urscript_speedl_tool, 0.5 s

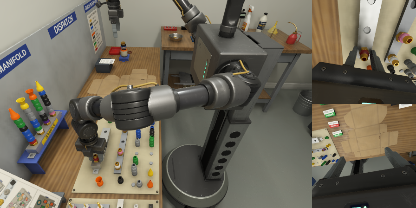R -215 331 1016, 0 100 0, -4 0 100, 110. L -249 680 426, 0 100 0, 99 0 -12, 36. Base. Camera 726, 1 65 76, 100 -2 0

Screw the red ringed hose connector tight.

speedl(in_tool([0.000, 0.000, 0.000, 0.00, 0.00, 0.00]), a=5) # right
rq_move(0) # right
speedl(in_tool([0.000, -0.001, -0.001, 0.00, -0.01, -2.25]), a=5) # left
rq_move(173) # left
set_base([0.000, 0.000, 0.000])
